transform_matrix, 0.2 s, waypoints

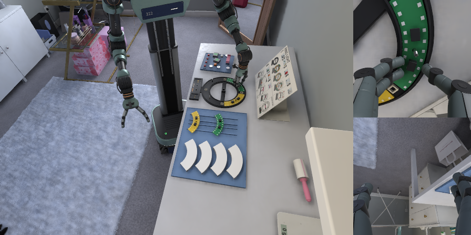R 471 -290 137, 55 0 -83, 0 100 0, 126, tips 0 -75 146, 12 74 147, -12 74 147. L 252 463 31, -2 1 -100, -37 93 1, 28, tips 0 25 146, 12 -21 147, -12 -21 146. Base. Camera 1315 -168 1121, -63 9 -77, 24 97 -8
right matrix: -0.834 -0.001 0.551 0.471 -0.002 1.000 -0.001 -0.290 -0.551 -0.002 -0.834 0.137; gripper: 0.126; thumb: 0.000 -0.075 0.146; index: 0.012 0.074 0.147; middle: -0.012 0.074 0.147
left matrix: -0.928 -0.371 -0.016 0.252 -0.371 0.928 0.009 0.463 0.012 0.014 -1.000 0.031; gripper: 0.028; thumb: 0.000 0.025 0.146; index: 0.012 -0.021 0.147; middle: -0.012 -0.021 0.146
base: 0.000 0.000 0.000

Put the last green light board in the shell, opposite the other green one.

right matrix: -0.834 -0.001 0.552 0.471 -0.002 1.000 -0.001 -0.290 -0.552 -0.002 -0.834 0.137
left matrix: -0.935 -0.355 -0.017 0.258 -0.355 0.935 0.008 0.462 0.013 0.014 -1.000 0.056; gripper: 0.015; thumb: 0.000 0.015 0.143; index: 0.012 -0.014 0.144; middle: -0.012 -0.016 0.144
